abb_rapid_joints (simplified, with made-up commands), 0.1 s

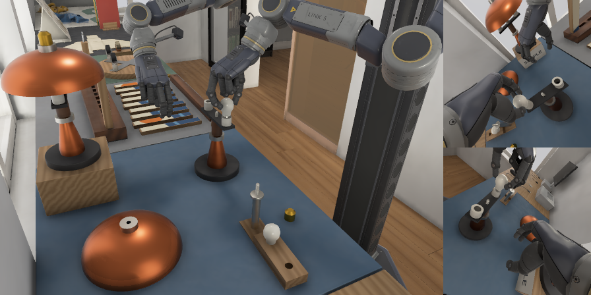R joints 62 61 -84 55 100 -73 -87, 504 -353 964, 0 -1 -100, 31 95 -1, 55, tips 15 12 124, 24 81 125, 7 81 125, -10 40 66, -21 39 60. L joints -18 48 -67 77 11 -81 64, 421 -189 1010, 0 1 -100, -94 33 0, 27, tips 15 -26 124, 24 -67 126, 6 -68 125, -9 -40 59, -21 -40 54. Torso joints 751. Base. Camera 977 381 1348, -59 -63 -51, -73 69 0
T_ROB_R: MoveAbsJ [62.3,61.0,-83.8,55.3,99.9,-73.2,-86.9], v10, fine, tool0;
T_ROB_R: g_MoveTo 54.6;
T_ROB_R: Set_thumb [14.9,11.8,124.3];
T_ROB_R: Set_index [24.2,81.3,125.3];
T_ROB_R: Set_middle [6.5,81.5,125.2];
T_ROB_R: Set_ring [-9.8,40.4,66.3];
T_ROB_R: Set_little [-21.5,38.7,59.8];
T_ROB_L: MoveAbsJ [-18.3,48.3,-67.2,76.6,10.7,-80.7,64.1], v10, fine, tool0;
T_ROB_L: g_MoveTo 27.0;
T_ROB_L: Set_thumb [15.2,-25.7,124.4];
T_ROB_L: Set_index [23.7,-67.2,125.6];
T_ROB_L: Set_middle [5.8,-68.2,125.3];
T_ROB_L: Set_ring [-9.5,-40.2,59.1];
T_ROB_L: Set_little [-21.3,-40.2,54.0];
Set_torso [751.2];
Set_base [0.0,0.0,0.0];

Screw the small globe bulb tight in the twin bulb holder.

T_ROB_R: MoveAbsJ [62.2,61.0,-83.8,55.1,99.9,-73.2,-87.1], v10, fine, tool0;
T_ROB_R: g_MoveTo 54.4;
T_ROB_R: Set_thumb [15.1,12.1,124.3];
T_ROB_R: Set_index [24.1,81.5,125.3];
T_ROB_R: Set_middle [6.5,81.5,125.1];
T_ROB_R: Set_ring [-9.8,40.6,65.9];
T_ROB_R: Set_little [-21.0,39.2,59.5];
T_ROB_L: MoveAbsJ [-9.0,48.8,-71.4,79.6,23.4,-67.0,38.6], v400, fine, tool0;
T_ROB_L: g_MoveTo 11.8;
T_ROB_L: Set_thumb [16.1,-40.5,121.2];
T_ROB_L: Set_index [22.6,-59.2,123.6];
T_ROB_L: Set_middle [5.8,-61.2,123.3];
T_ROB_L: Set_ring [-9.5,-41.2,56.9];
T_ROB_L: Set_little [-21.3,-41.2,52.0];
Set_base [-0.1,0.1,0.0];
